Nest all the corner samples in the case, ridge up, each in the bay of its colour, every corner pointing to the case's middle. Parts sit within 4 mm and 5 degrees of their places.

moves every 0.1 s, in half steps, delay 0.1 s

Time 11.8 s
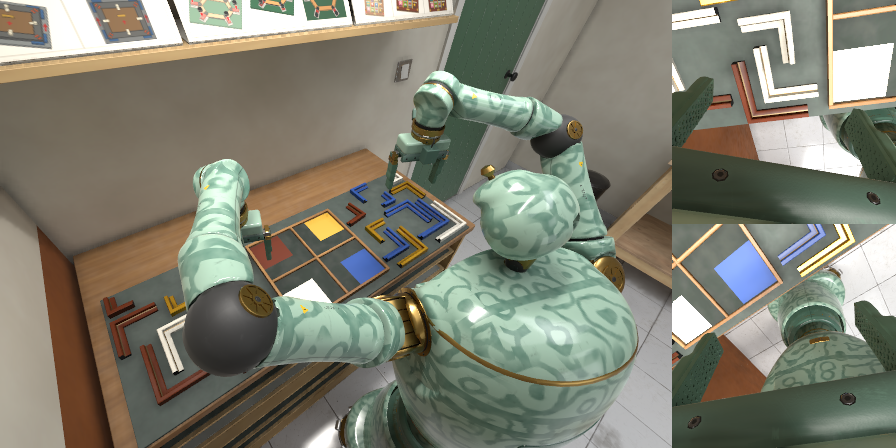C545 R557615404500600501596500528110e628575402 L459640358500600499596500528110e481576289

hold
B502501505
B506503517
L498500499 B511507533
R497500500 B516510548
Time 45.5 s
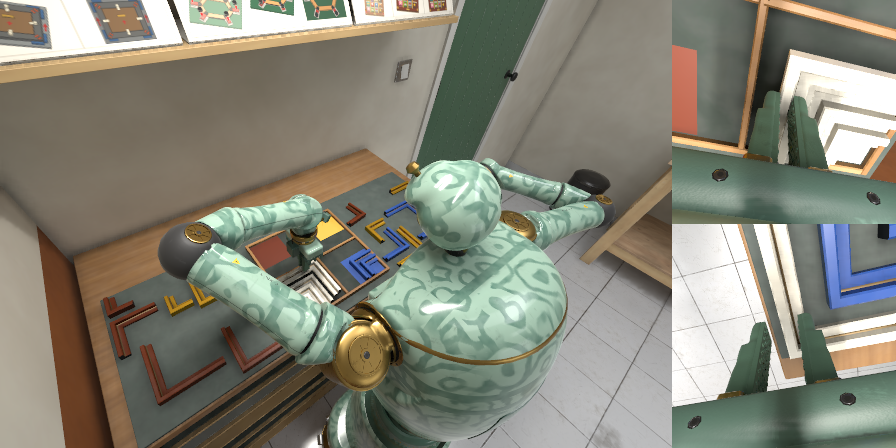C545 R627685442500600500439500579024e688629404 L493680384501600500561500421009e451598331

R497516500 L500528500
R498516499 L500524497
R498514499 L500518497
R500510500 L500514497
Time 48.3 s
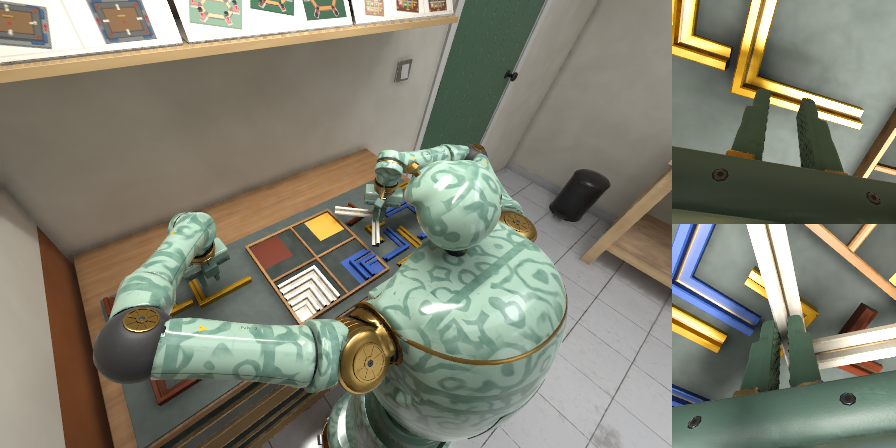C545 R546675430500600500400500504009e618624454 L428677367492599508567499574024e445601294

R393502419500452503500 L379506469502406507500
R400502411500452503500 L379506469503404508500e496502536
R407504402499454502500 L379508469501406508500e493512552
R411504398499454502500 L381510469498408509500
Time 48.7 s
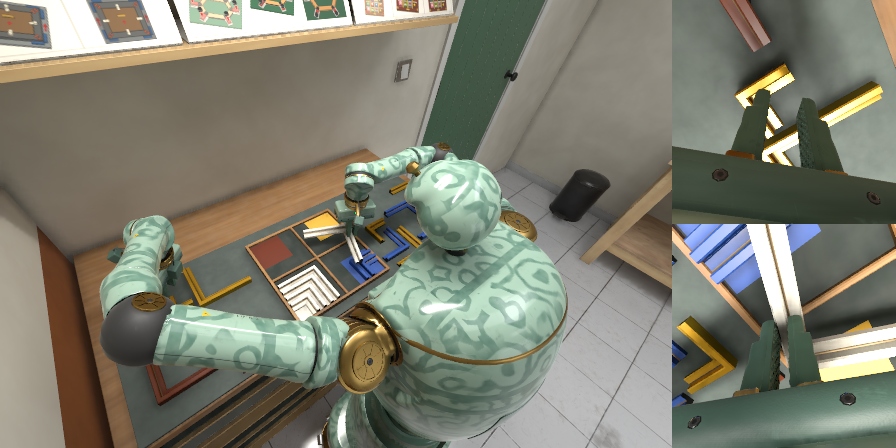C545 R522675409500600500406500466009e583623447 L399679360484599499495500600024e445601302

R419508401500456503500 L389512473498414509500
R431508412500462503500 L402512479499424507500
R453510436499474502500 L432512487500446506500e495552559
R473512461499484502500 L461512493499470504500e496544536
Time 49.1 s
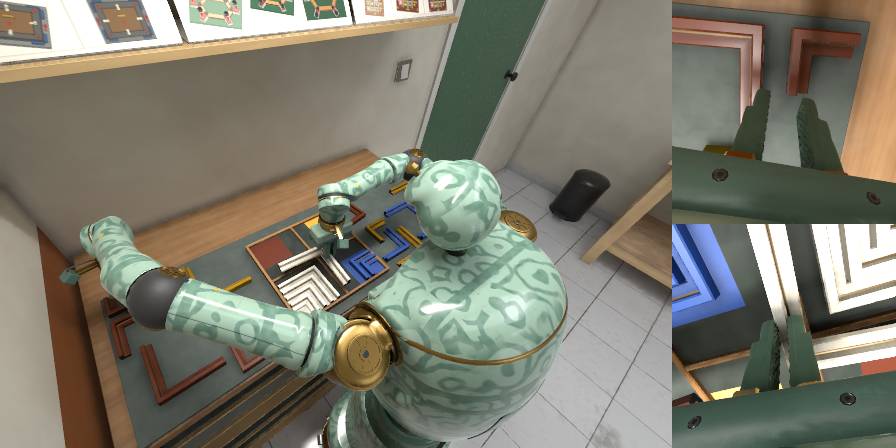C545 R508677392500600500418500443009e567622438 L380682355484598489447501585024e444607315

R490508484 L484508497499488504500
hold
R500498500
hold
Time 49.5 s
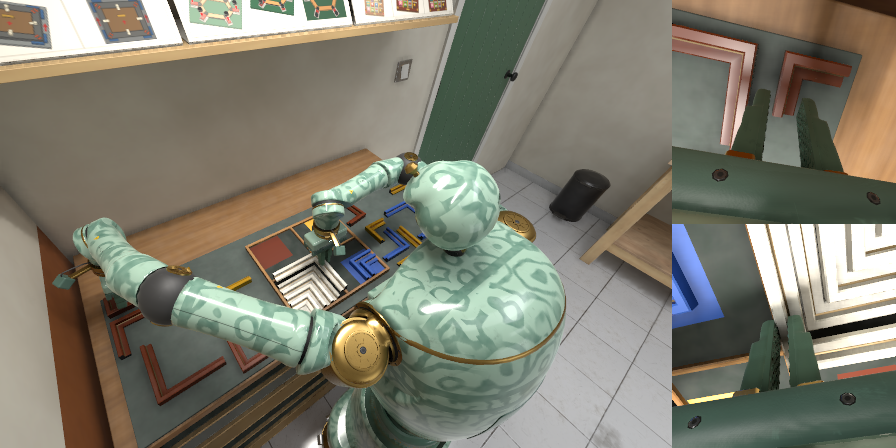C545 R506678389500600500420499439009e563623434 L377684354483598487440500580024e443613319

R500502500 L502500501500500500500
R502514501
R503526503
R502526501
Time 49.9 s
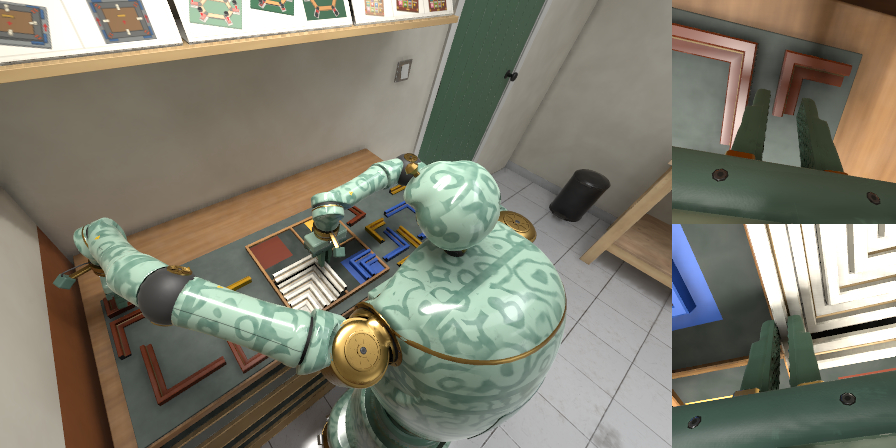C545 R506680389500600500420499439009e563624434 L377684354483598487440500580024e443613319

R500520497 L500498500
R500516497
R500516497
R501512498
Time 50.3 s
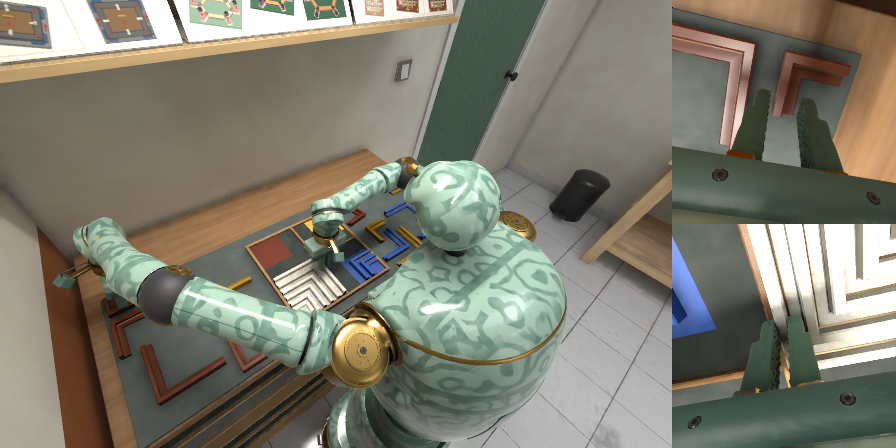C545 R506685388500600500420499439009e563628435 L377684355483598487440500580024e443613319

R501506498500500500510 L501498498
R500502500500500500504
R500500500
R501488498
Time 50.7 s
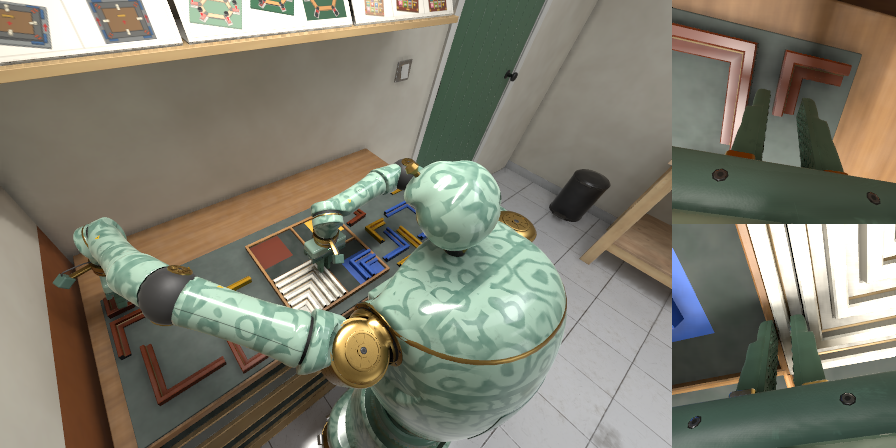C545 R506686388500600500420499440013e563628434 L377684354483598487440500580024e443613319

R501474498
R501460498
R503450500500500500511
R510452503500504500500 L498490499500508500500
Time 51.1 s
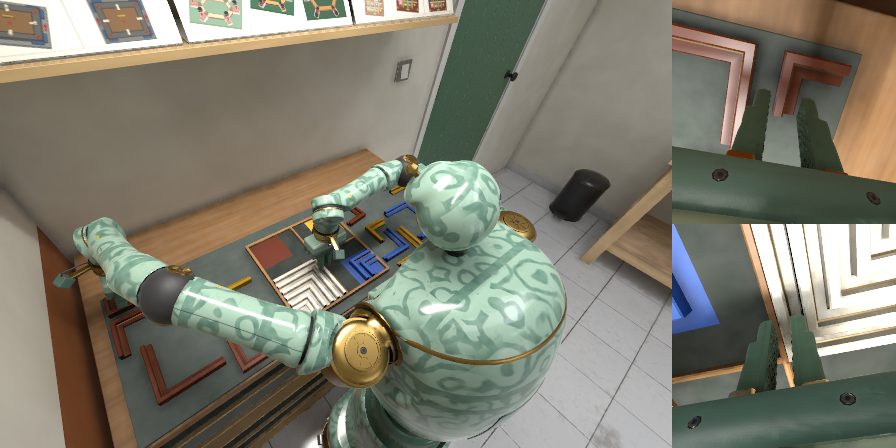C545 R506680388500600500420499439013e563625434 L377684354483598487440500580024e443613319

R523458510500508500500 L496482499500518500500
R551454520500518500500 L493480499500538500500
R575444533500528500500 L489484498500558500500
R594436541500538500500 L485488495499572502500
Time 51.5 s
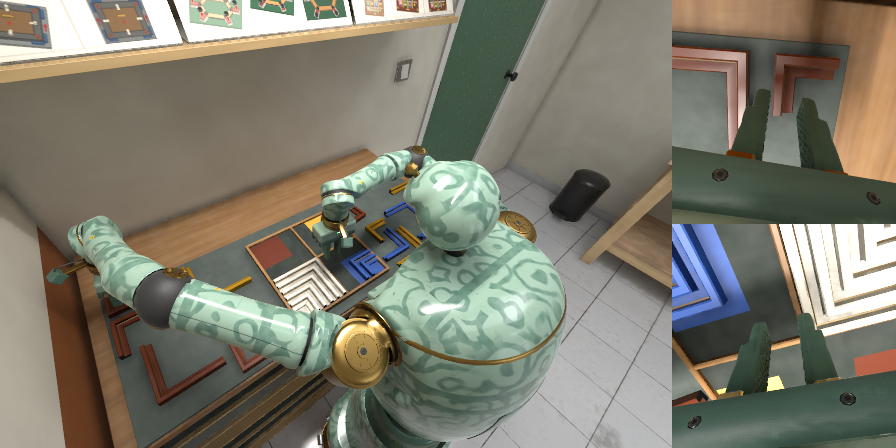C545 R515669393499600500413499450024e571618440 L375680354481598492463500593024e443612316

R604432545501542498500 L484492497499580502500
R608436546500542497500 L481496497500584500500
R610438547500542497500 L480500496500584500500
R610442547500542497500 L481504497500586500500
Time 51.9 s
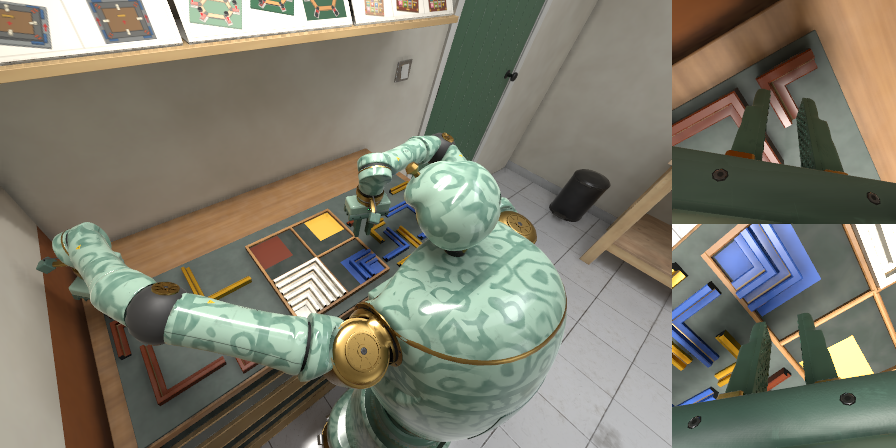C545 R537655403498600500402499478024e593612449 L371680354480598504522500598024e441615311

R608446546500542497500 L483506498502584501500
R597454541500538497500 L483508498500576503500
R583464535500532497500 L486512498499566502500e503528537
R562480527500524497500e568502501 L492516501500548500500e505520544
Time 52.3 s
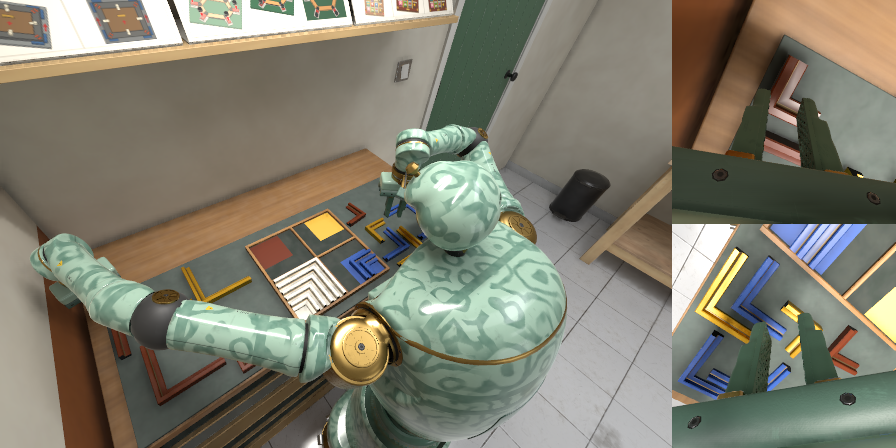C545 R555646411499600500400499503024e611610452 L368681353485598514566500575024e441619312

R539496515500516497500 L494514500500530503500e505508528
R520504507500508497500 L496510499500516503500e504504511
Le503500503
hold
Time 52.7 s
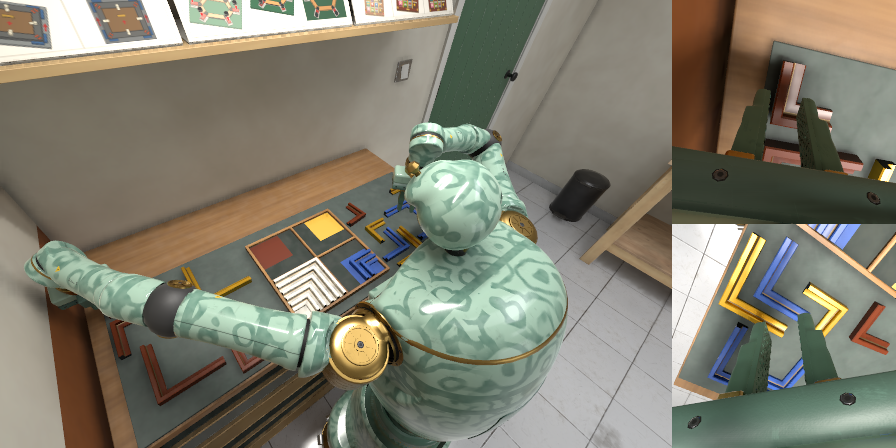C545 R563645414500600500401500513024e621611452 L367684353487598517580500560024e442622319

hold
hold
hold
R503500503500494500500
R508506507500484500500
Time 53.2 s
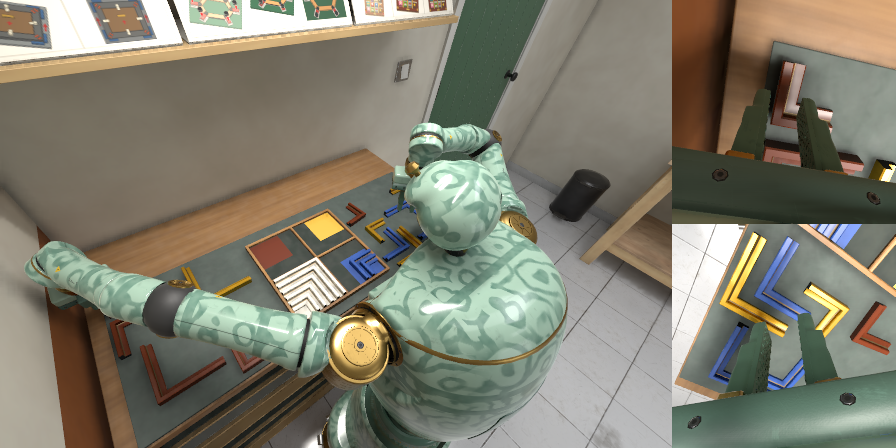C545 R562645414500600500401500512024e622610452 L367684353487598517580500560024e442622319

R514534515500468500500
R520568523500454500500
R525594529500442500500
R528608532500434500500
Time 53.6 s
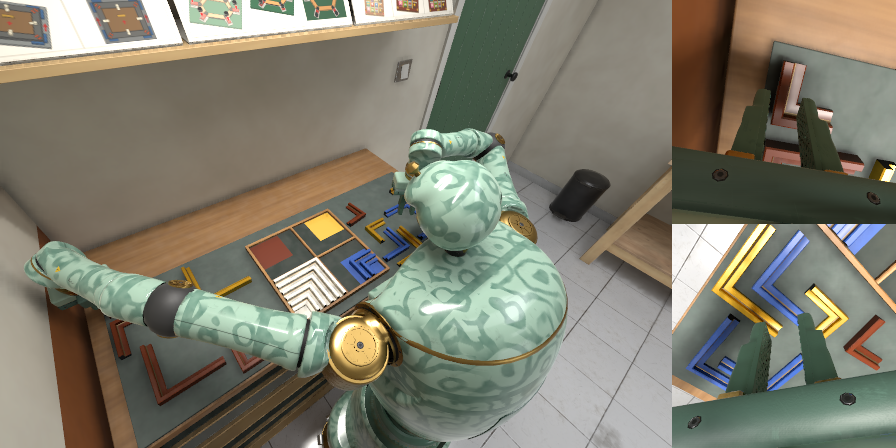C545 R565653417500600500400500491024e626614452 L367684353487598517580500560024e442622319

R528612529502436501500
R524604524502444501500
R518582516502460501500
R511558509500476500500
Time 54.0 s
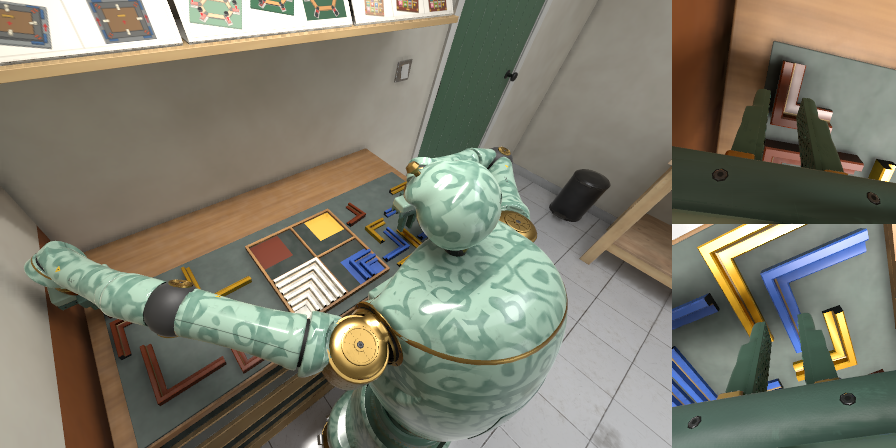C545 R571678424500600500417500445024e639627451 L367684353487598517580500561024e442622319

R505530504
hold
hold
hold
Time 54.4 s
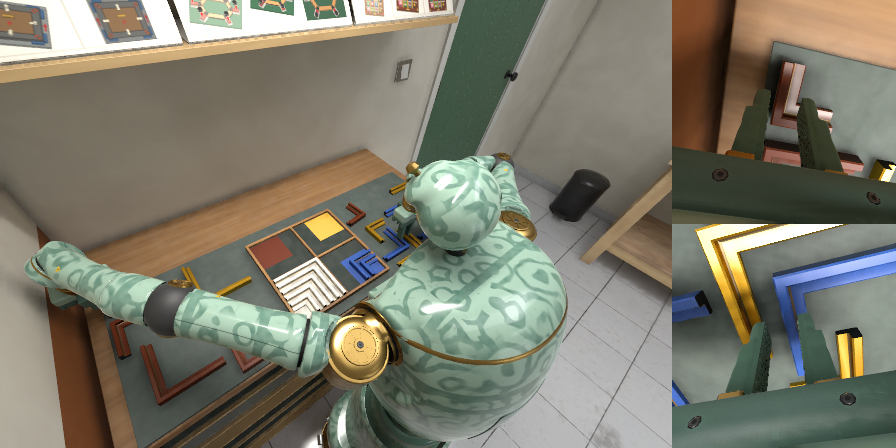C545 R572684424500600500420500439024e640629451 L367684353487598517580500561024e442622319

hold
R498508496
R495518493
R497522495
R500518497
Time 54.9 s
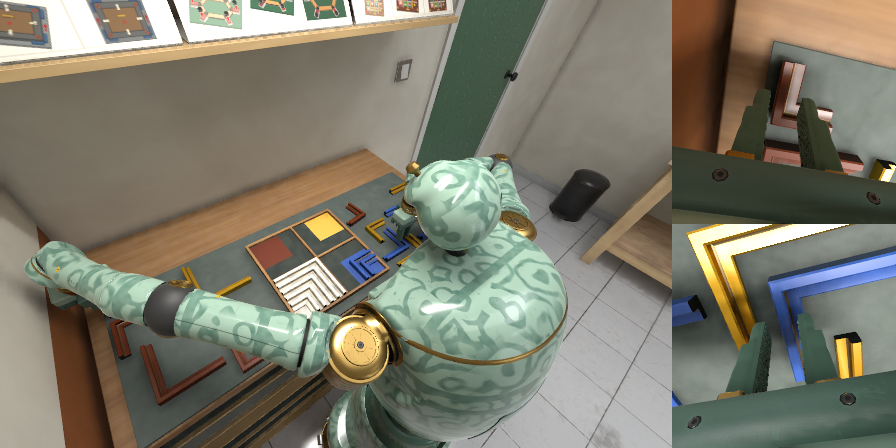C545 R571686424500600500420500440024e639630451 L367684353487598517580500561024e442622319

R501514498
R501508498
R500504500
R500502500502498501476
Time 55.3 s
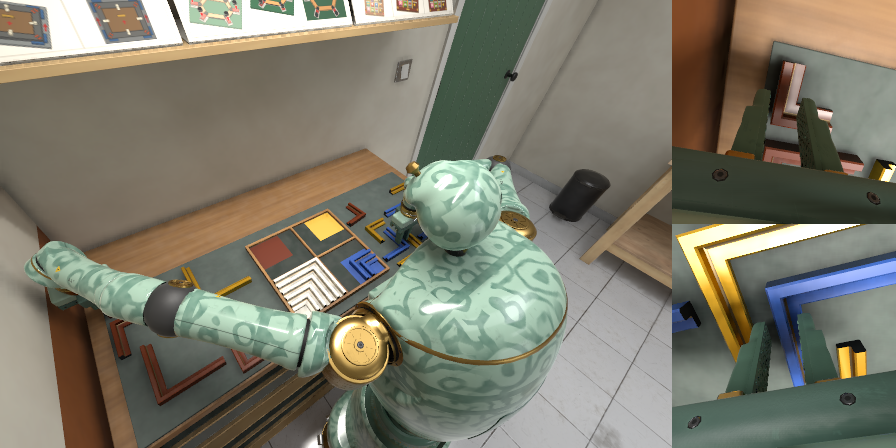C545 R571689424500600500420500440024e638631451 L367684353487598517580500561024e442622319

hold
R501500498500500500500
hold
R501496498
R501488498
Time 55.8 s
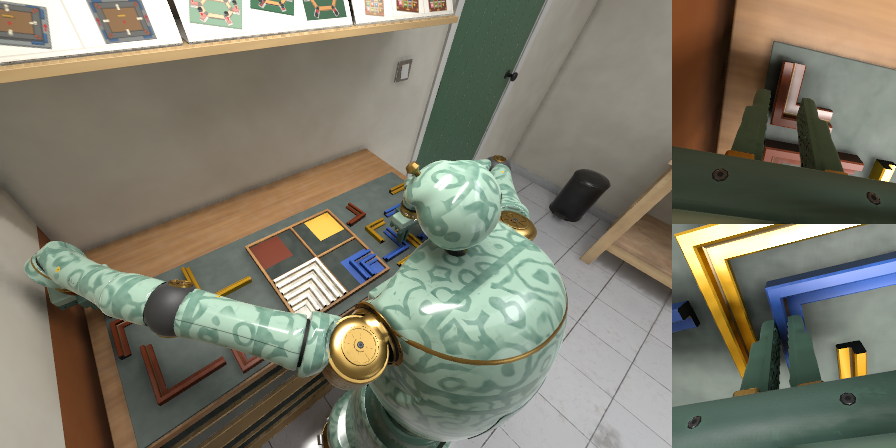C545 R571689424500600500421500439009e638631451 L367684353487598517580500561024e442622319

R500476500
R500460500
R500452497500498500500
R495462496500492500500
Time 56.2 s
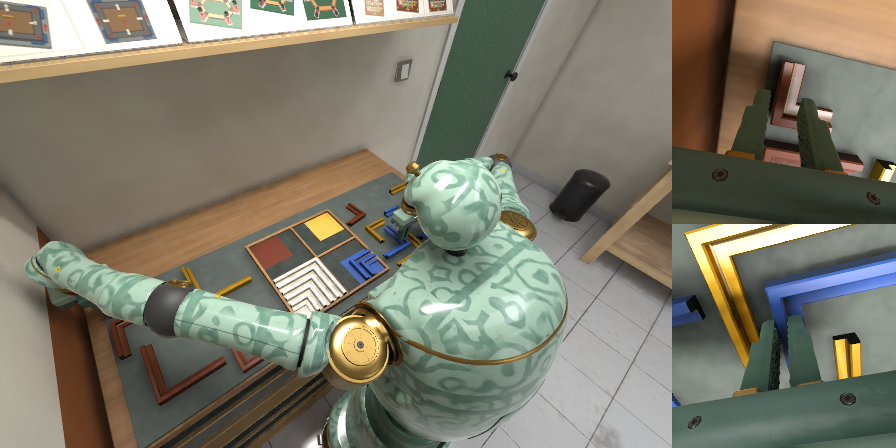C545 R571684424500600500421500439009e639629451 L367684353487598517580500561024e442622319

R491476492500480500500
R479484485498456499500
R466486476500436500500
R457488471500420500500
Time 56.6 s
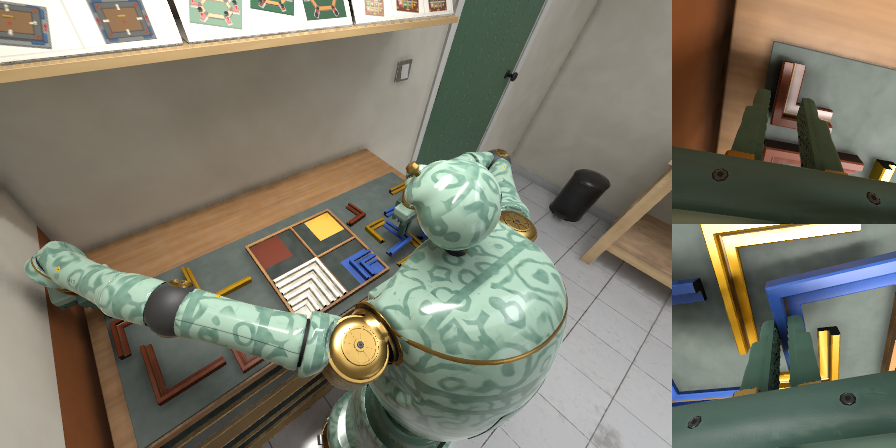C545 R568678421500600500437500423009e632625453 L367684353487598517580500561024e442622319

R454490468499410502500
R452490467499406502500
R451492465499406502500
R451492465500406500500
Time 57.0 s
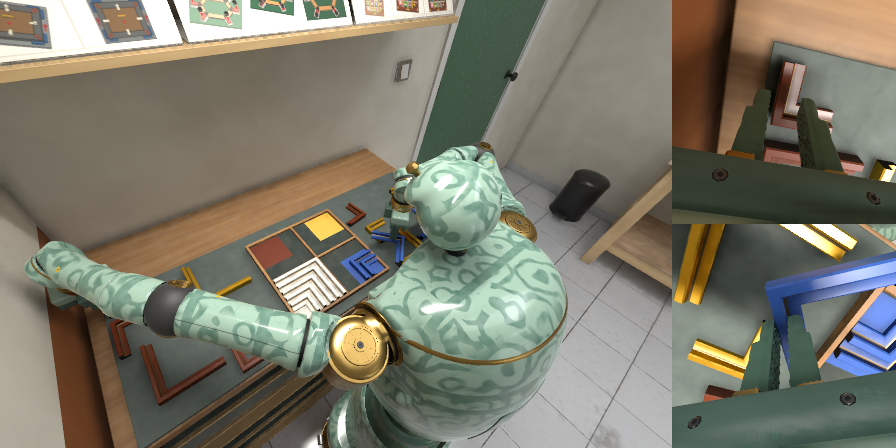C545 R558676414500600500498500400009e617621454 L367684353487598516580500561024e442622319

R452494467500408500500
R452496467499406502500
R451496465499406502500
R451498465500406500500
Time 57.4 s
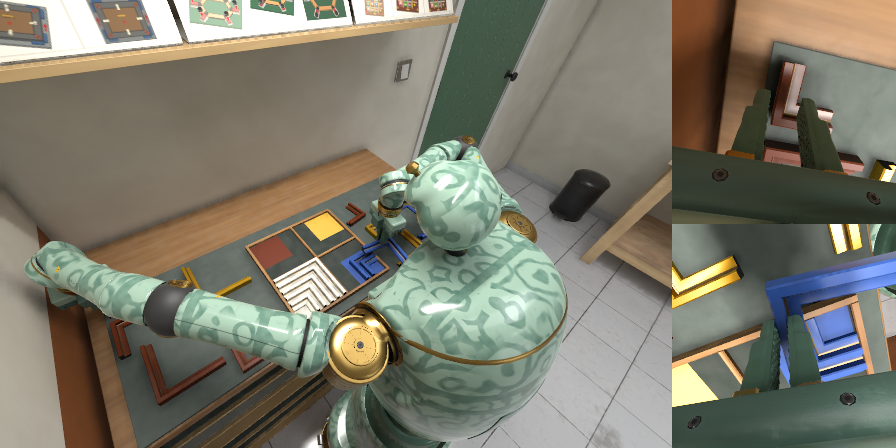C545 R547675407500600500562500422009e602616452 L367684353487598517580500561024e442622319

R451500465500406500500
R452500467499406502500
R452502467499406502500
R452502467499406502500
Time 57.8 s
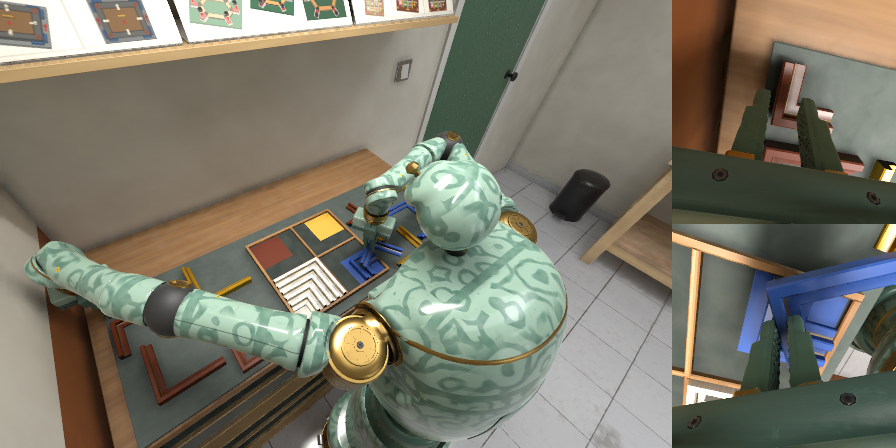C545 R538675401500600501596500471009e592613449 L367684353487598517580500561024e442622319

R452504467500408500500
R456506468500414500500
R463508473499424502500
R474510481499446502500
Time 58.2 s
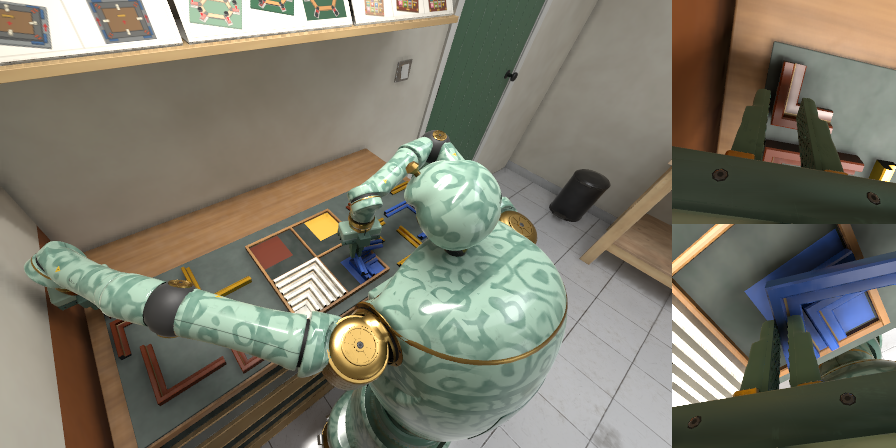C545 R527677393500600500590500543009e578609442 L367684353487598517580500561024e442622319

R486510488499468502500
R494508495
hold
hold
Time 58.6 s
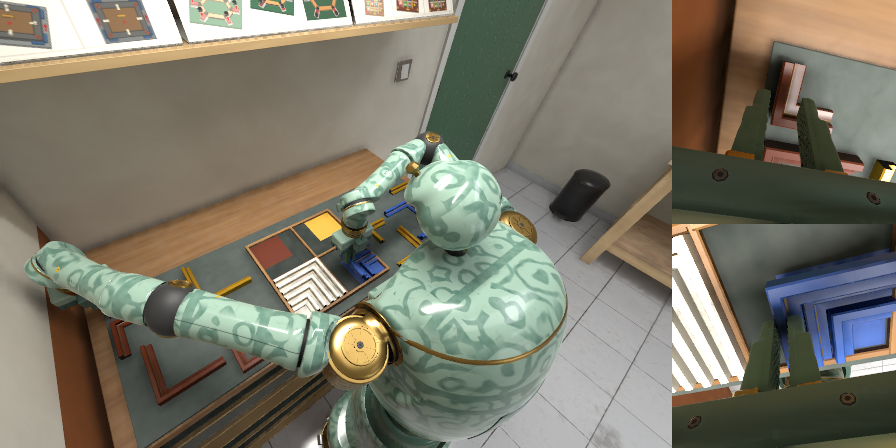C545 R524679391499600499579501561009e576610441 L367684353487598517580500561024e442622319

hold
hold
R500512500
R500524500
R500528500
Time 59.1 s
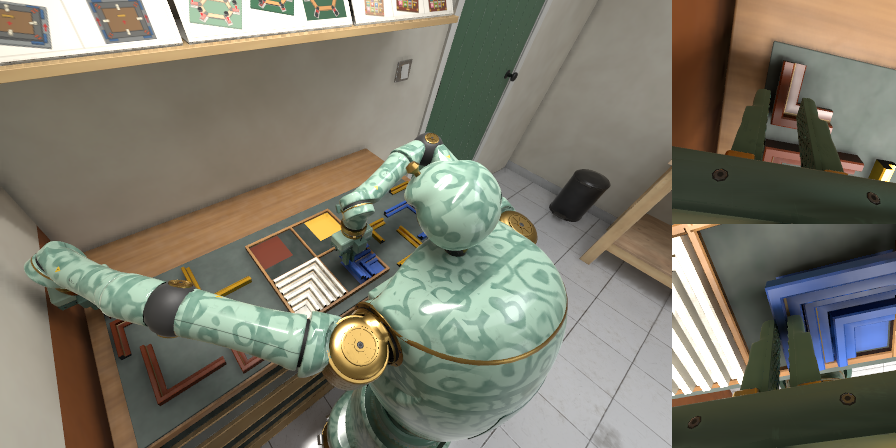C545 R524682391499600499580501560009e575612441 L367684353487598517580500561024e442622319

R503524500500498500500
R504518498
R504514498
R503508500
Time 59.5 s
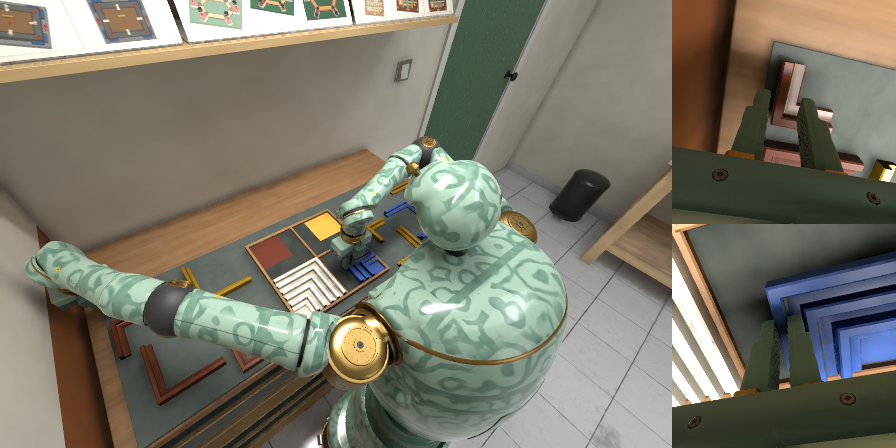C545 R524686391500600499579501561009e575614442 L367684353487598517580500561024e442622319

R503504500500500500510
R500500500500500500504
R500498500
R501488498
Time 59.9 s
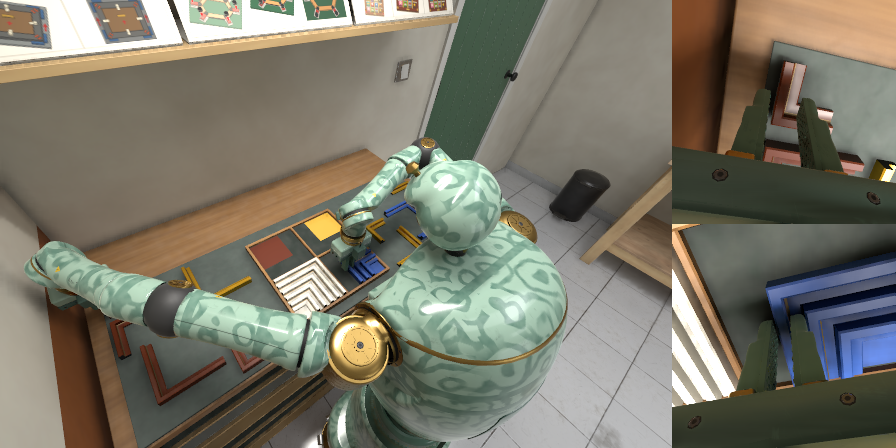C545 R524686391500600499579501561013e575614442 L367684353487598517580500561024e442622319

R501476498
R501460498
R504452501500502500511
R508460509500506500500
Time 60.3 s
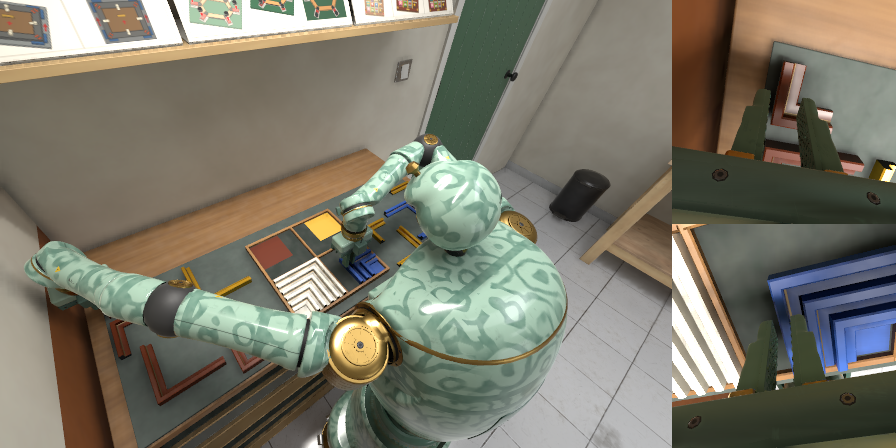C545 R524680391499600499579501561013e575612442 L367684353487598517580500561024e442622319

R517476523500514500500
R535488548500528500500
R551492573500540500500
R565496593500552500500
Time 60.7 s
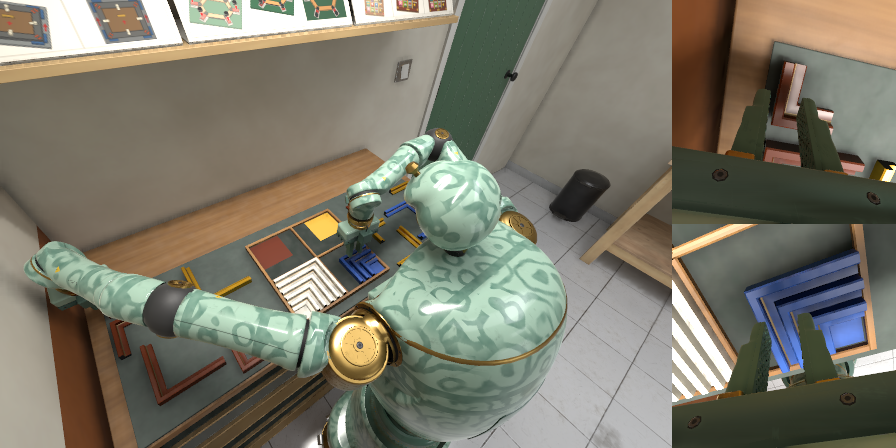C545 R531676401499600499589501545024e587608447 L367684353487598517580500561024e442622319

R571498601501558498500
R575502606501560498500
R575504606501560498500
R575506606500562500500
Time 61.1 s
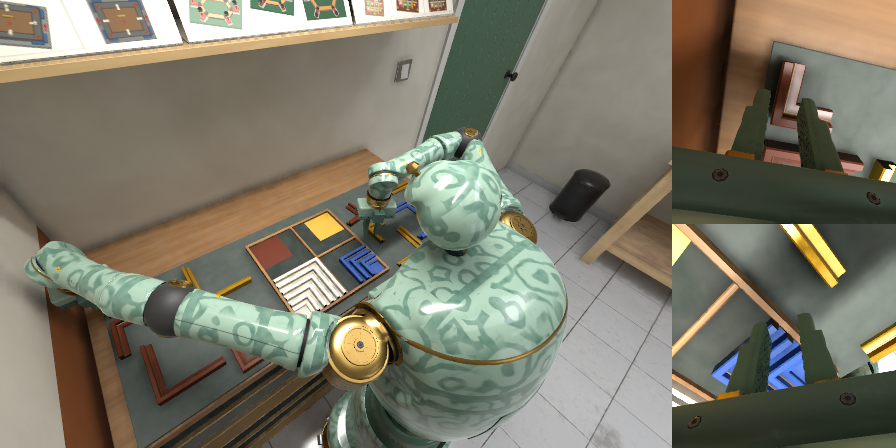C545 R544676420499600500600501509024e606610452 L367684353487598517580500561024e442622319

R575506606501562498500
R575508606500560497500
R575510606500560497500
R575514606501560498500
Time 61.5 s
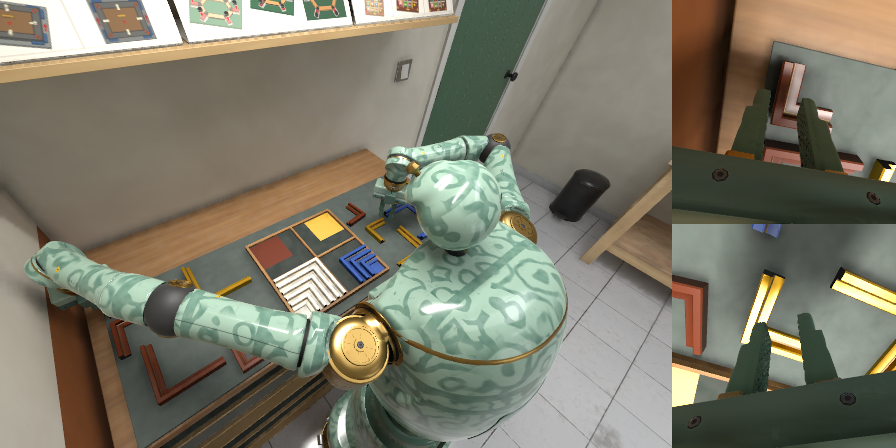C545 R559677443499600499594500465024e629613452 L367684353487598517580500561024e442622319

R573516605501560498500
R568516598501556498500
R560518586501550498500
R542518562501534498500
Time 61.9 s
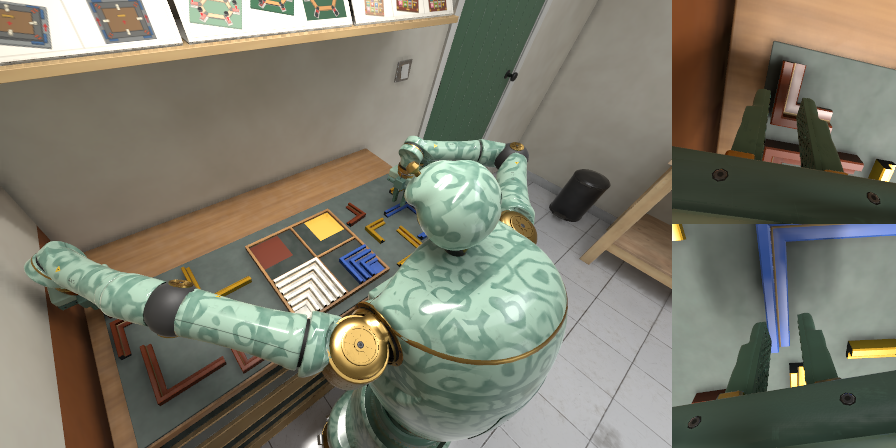C545 R574681464499600499571500429024e644618448 L367684353487598517580500561024e442622319

R526518538501520498500
R510510516
R503504505503504500500
R500500500
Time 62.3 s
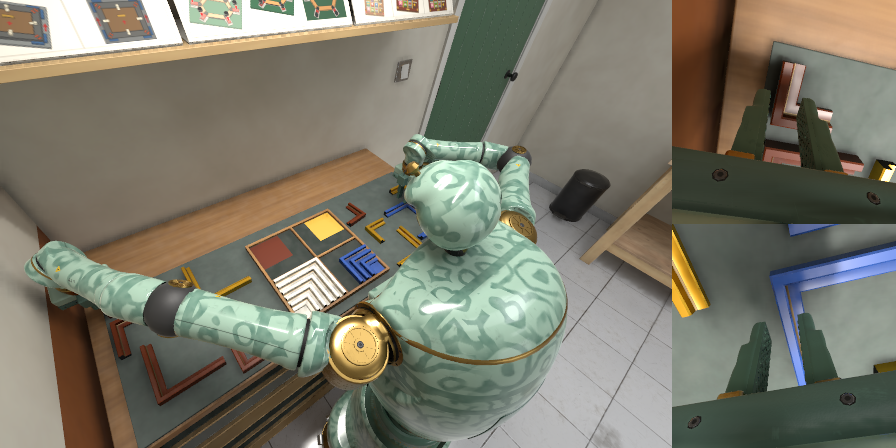C545 R578684472500600500561500421024e647620447 L367684353487598517580500561024e442622319

hold
L503496500
L508488499498500499500
L521480500497500497500
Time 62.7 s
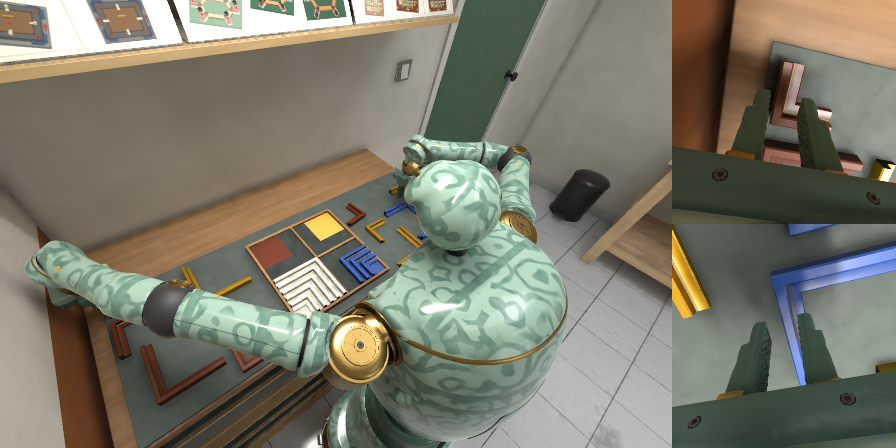C545 R578684472500600500560500420024e647620447 L368683354488598516580500560024e442621318

L551480502492500493500e499454443
L581484504489498491500
L600488507488500490500
L610498507486500488500
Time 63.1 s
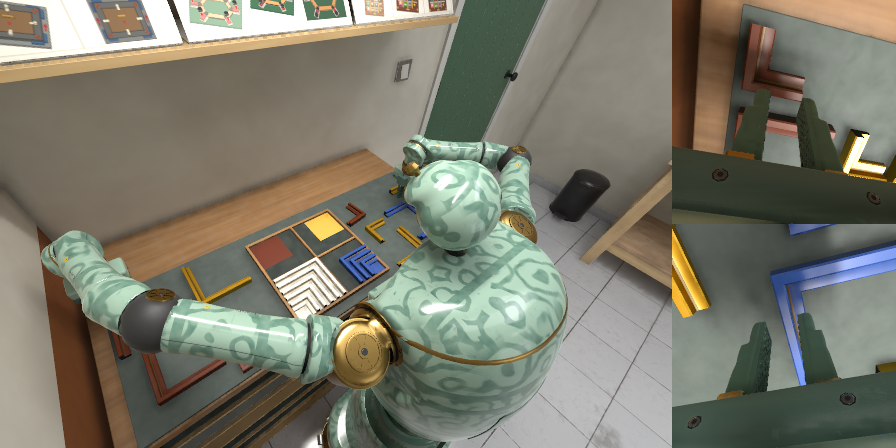C545 R578684471500600500560500420024e647620447 L379680355491599511579500561024e442613308

L607506508486500488500
L593512506486500488500
L567520502489500491500
L541524501
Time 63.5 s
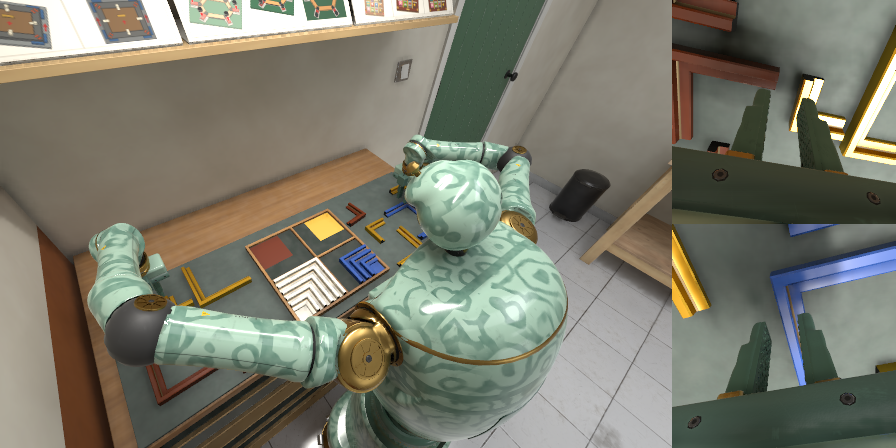C545 R578684471500600500560500420024e647620447 L401682356498600501580501560024e444604301

L518516500498500496500
hold
hold
R501508496
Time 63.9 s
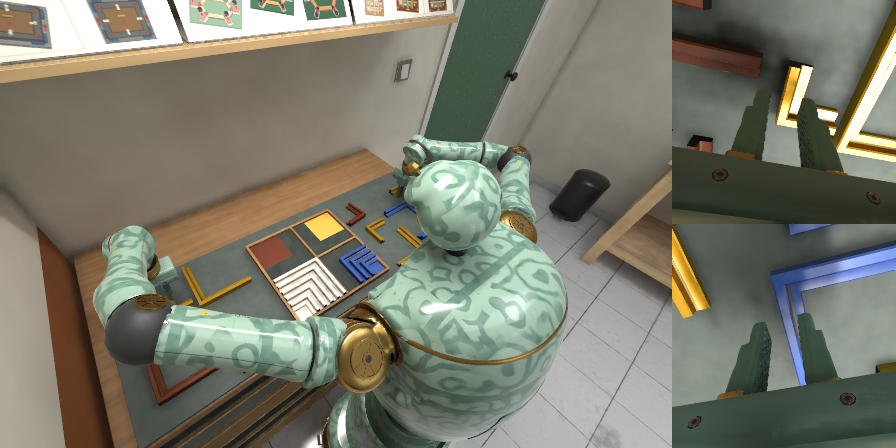C545 R578684471500600500560500420024e647620447 L404684356500600500580500560024e444604301

R501518493
R501522496
R501518498
R501512498
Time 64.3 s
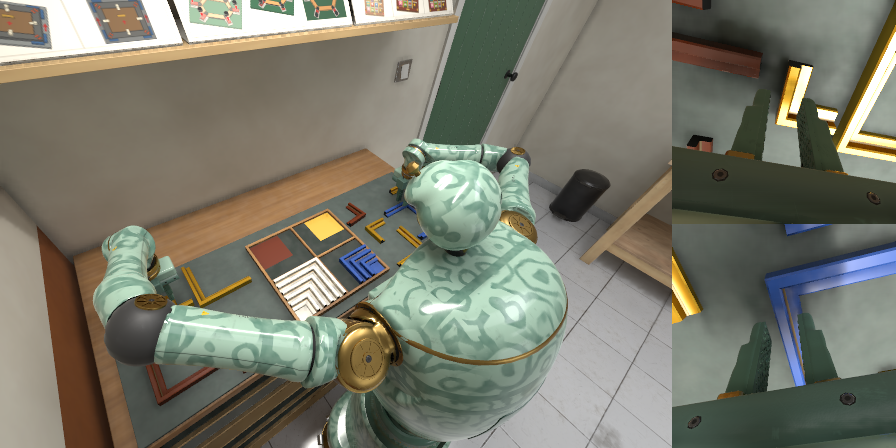C545 R578688471500600500560500420024e647622447 L404684356500600500580500560024e444605301

R501510498
hold
R500502500500498500476
hold
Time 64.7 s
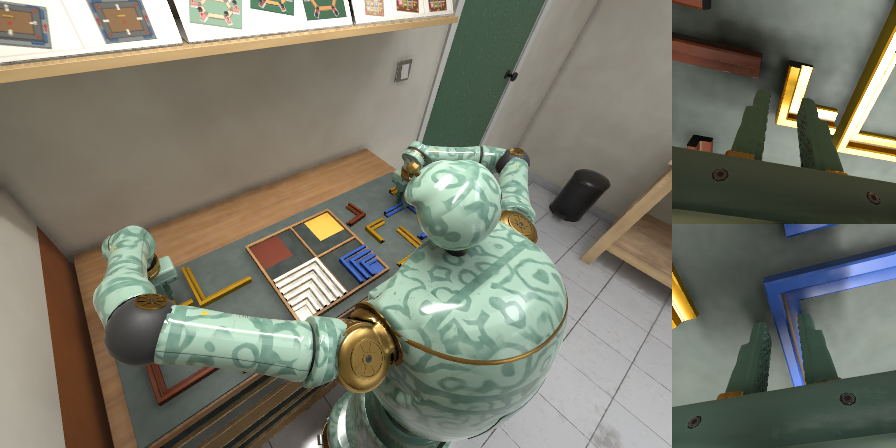C545 R578689471500600500561500421009e647622448 L404684356500600500580500560024e444605301

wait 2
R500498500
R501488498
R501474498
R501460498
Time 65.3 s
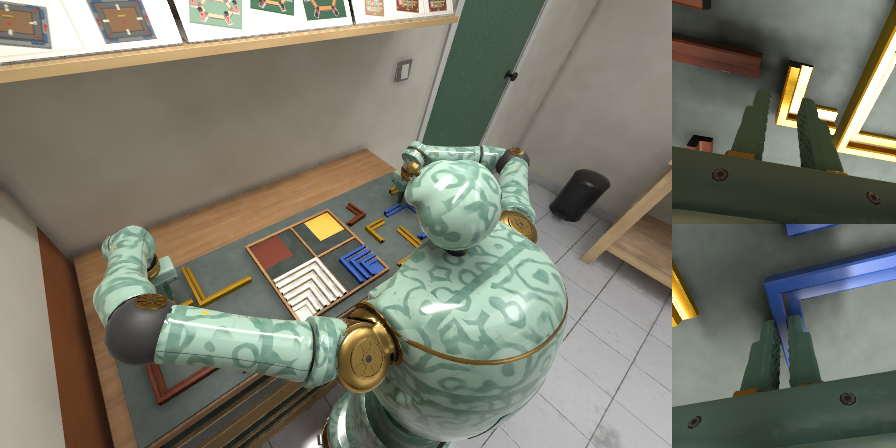C545 R578688471500600500561500421009e647621447 L404684356500600500580500560024e444605301

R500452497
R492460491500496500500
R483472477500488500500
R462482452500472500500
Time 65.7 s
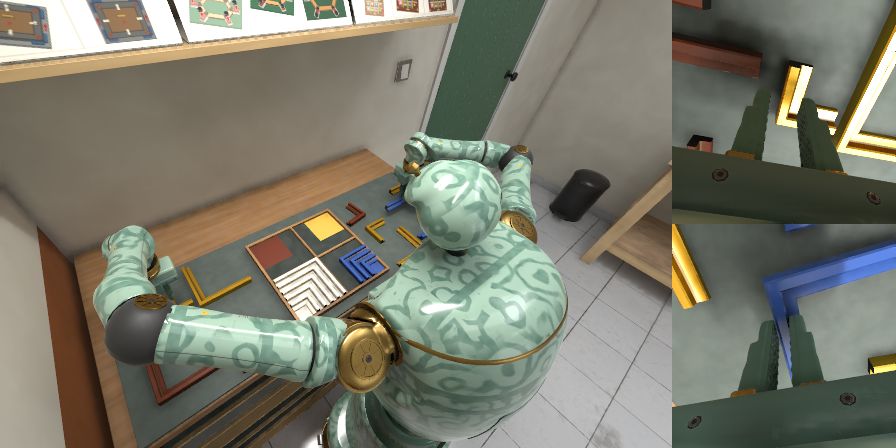C545 R578680470499600501562501421011e647619447 L404684356500600500580500560024e444604301

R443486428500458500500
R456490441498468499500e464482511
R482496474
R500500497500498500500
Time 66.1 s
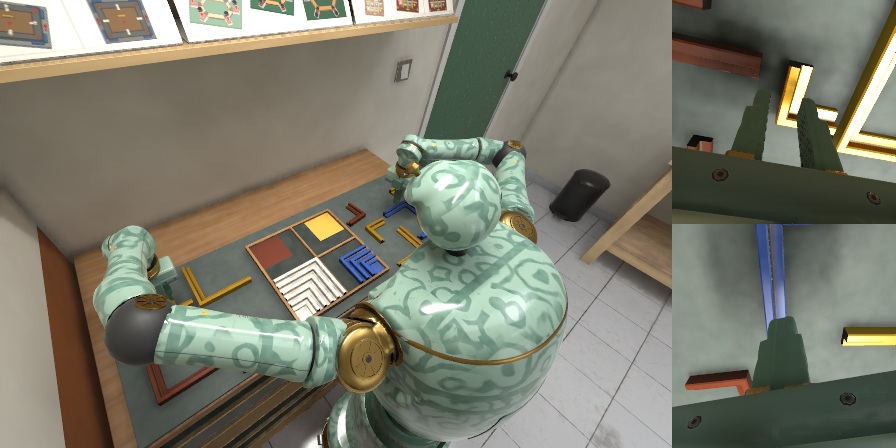C545 R569677458500600500578500437000e641616449 L403684356500600500580500560024e444605301

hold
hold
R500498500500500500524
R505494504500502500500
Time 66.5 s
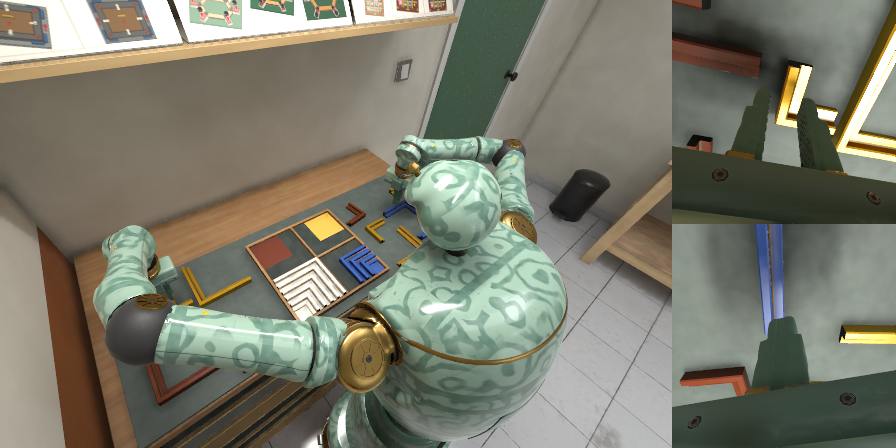C545 R569677458500600501579500438000e641616449 L404684356500600500580500560024e444605301

R509490511500506500500
R519498524500514500500
R526510538500518500500
R530522545500520500500
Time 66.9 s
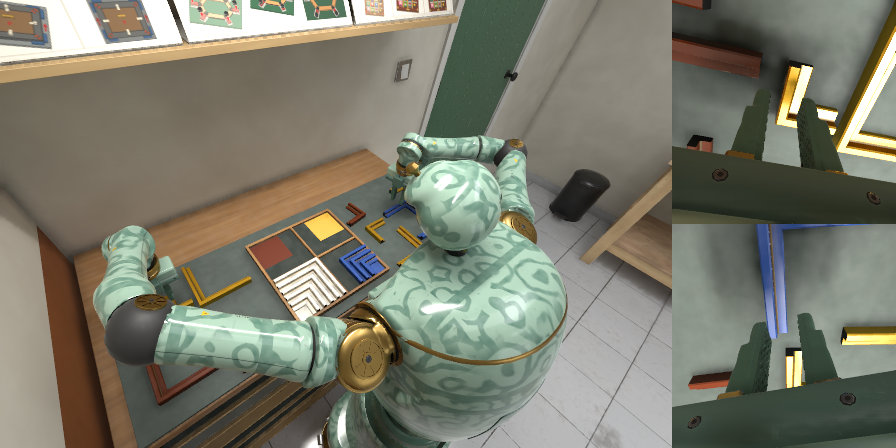C545 R571677462500600500574500433024e643616448 L403684356500600500580500560024e444605301

R530526542500520500500
R522528530500516500500
R513524519500510500500
R506514508
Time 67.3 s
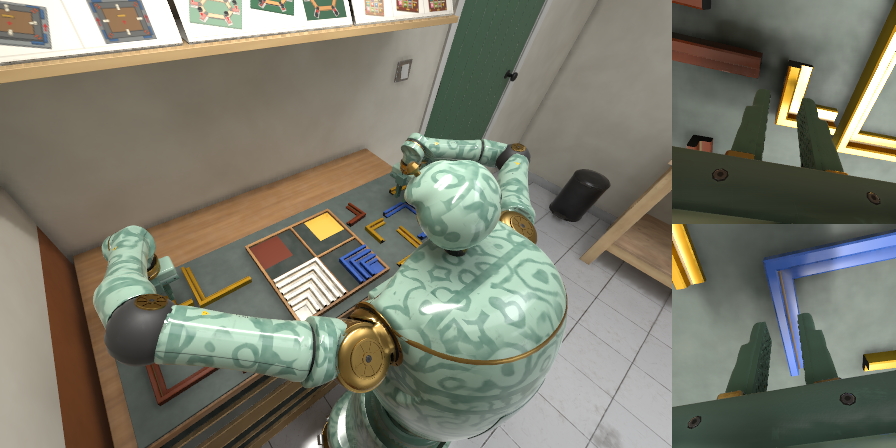C545 R576682469500600500566500425024e645619448 L404684356500600500580500560024e444605301

hold
R501500498
hold
hold
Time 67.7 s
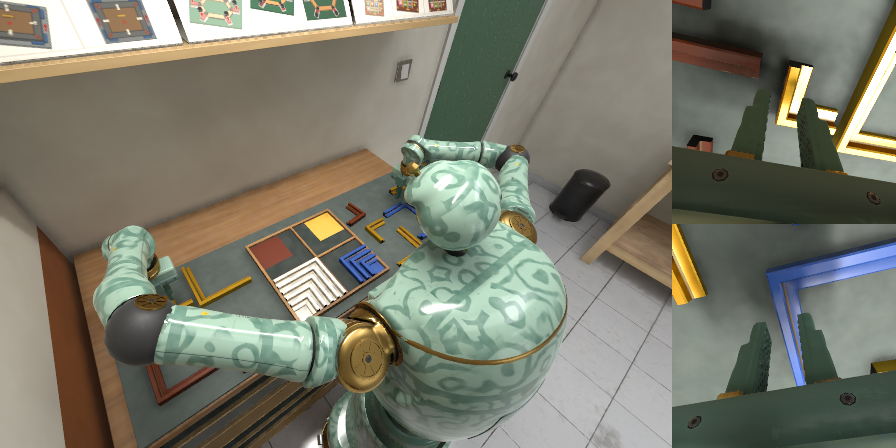C545 R577684470500600500564500423024e646620448 L404684356500600500580500560024e444605301

hold
R500508500 L504508498
R501518498 L510518498
R501522498 L507522498
R501518498 L503518500
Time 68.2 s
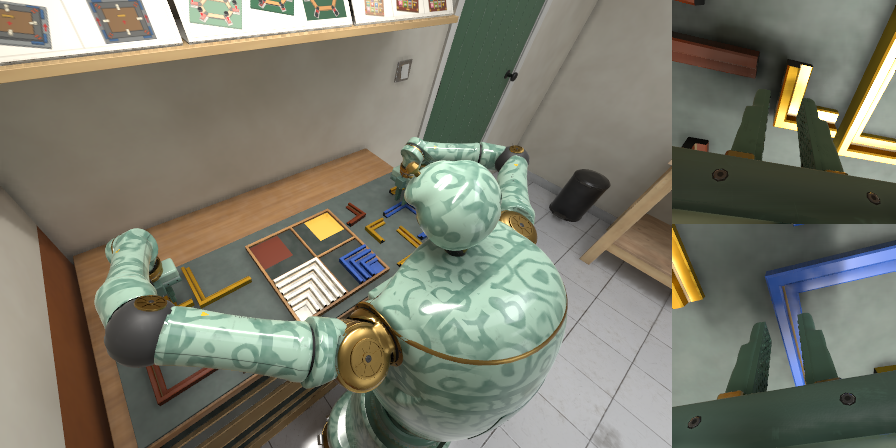C545 R577687470500600500564500423024e646621448 L405688356500600500580500560024e443606301

R500514500 L500512500
R500510500 L500508500
L501504498
R501502498502500501476 L501502498500500500476
